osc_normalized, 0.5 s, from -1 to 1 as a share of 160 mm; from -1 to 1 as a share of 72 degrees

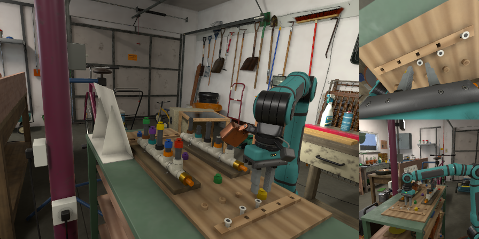R 631 220 76, 0 0 -100, 97 -24 0, 32. Camera 1126 525 376, -55 -80 -22, -83 55 6

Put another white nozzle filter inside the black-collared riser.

[0.000, -0.001, -0.029, 0.000, 0.000, 0.000, 0.43]
